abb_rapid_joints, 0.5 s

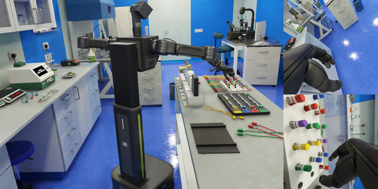R joints 73 58 -93 83 29 -78 55, 561 -489 92, -23 -56 -80, 90 -43 4, 23, tips 13 14 104, 12 64 105, 6 36 62, -8 33 56, -18 33 50. L joints 78 126 -87 133 57 -62 66, 281 532 204, 0 1 -100, -67 -74 0, 36, tips 13 -15 105, 20 -64 105, 6 -64 105, -8 -34 55, -18 -33 50. Torso joints 814. Base. Camera -1220 -1184 614, 69 64 -32, 66 -75 -6
T_ROB_R: MoveAbsJ [72.7,57.8,-93.3,82.6,29.1,-77.8,55.0], vmax, fine, tool0;
T_ROB_R: g_MoveTo 23.1;
T_ROB_R: Set_thumb [12.6,14.3,104.3];
T_ROB_R: Set_index [12.5,63.8,105.5];
T_ROB_R: Set_middle [5.7,36.1,61.9];
T_ROB_R: Set_ring [-8.2,33.3,55.6];
T_ROB_R: Set_little [-17.9,32.8,49.8];
T_ROB_L: MoveAbsJ [78.5,126.0,-86.8,133.2,56.7,-62.3,66.0], vmax, fine, tool0;
T_ROB_L: g_MoveTo 35.9;
T_ROB_L: Set_thumb [12.8,-15.1,104.7];
T_ROB_L: Set_index [20.0,-63.6,105.5];
T_ROB_L: Set_middle [5.7,-63.5,105.2];
T_ROB_L: Set_ring [-8.2,-34.3,54.9];
T_ROB_L: Set_little [-18.3,-33.1,49.7];
Set_torso [814.0];
Set_base [0.0,0.0,0.0];

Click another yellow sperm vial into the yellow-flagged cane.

T_ROB_R: MoveAbsJ [75.4,45.4,-102.8,73.4,28.5,-80.2,52.9], vmax, fine, tool0;
T_ROB_R: Set_thumb [12.8,14.3,104.1];
T_ROB_R: Set_index [13.1,64.4,105.2];
T_ROB_R: Set_middle [5.7,36.1,62.1];
T_ROB_R: Set_little [-17.3,32.8,49.3];
T_ROB_L: MoveAbsJ [78.5,126.2,-87.0,133.3,56.5,-62.0,66.0], vmax, fine, tool0;
T_ROB_L: Set_thumb [12.6,-15.1,104.9];
T_ROB_L: Set_middle [5.7,-64.4,105.5];
T_ROB_L: Set_ring [-8.2,-34.3,55.0];
T_ROB_L: Set_little [-18.1,-33.1,49.7];
Set_torso [815.0];
Set_base [-0.1,-0.1,0.0];
